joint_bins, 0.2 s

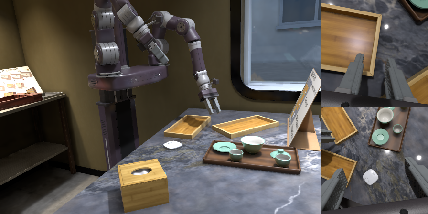R joints 17 2 4 128 53 39 81, 418 -179 416, 43 39 -81, 67 -74 -1, 94. L joints 7 13 84 73 137 27 12, 447 168 106, 52 -25 -82, -43 -90 0, 36. Torso joints 776. Base. Camera 1112 -984 503, -65 71 -26, 75 66 -8

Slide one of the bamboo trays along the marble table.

128 128 128 128 128 128 128 255 124 146 129 110 134 128 126 97 128 128 128 128
